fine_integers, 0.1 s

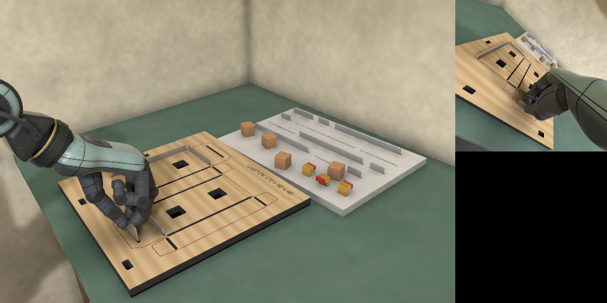R 495 -34 44, 3 -10 -99, 98 -21 5, 0, tips 20 48 148, 31 64 150, 8 65 149, -13 51 68. Base. Camera 239 -535 447, 61 63 -48, 70 -71 -5
49513,-3392,4401,23735,19053,-560,0,1958,4830,14834,3051,6382,15007,809,6475,14938,-1336,5149,6810,0,0,0

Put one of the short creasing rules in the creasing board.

49497,-3490,4081,24011,19236,32,0,2088,6249,14325,2900,5652,14722,746,5796,14622,-1334,5082,6804,-15,0,-1
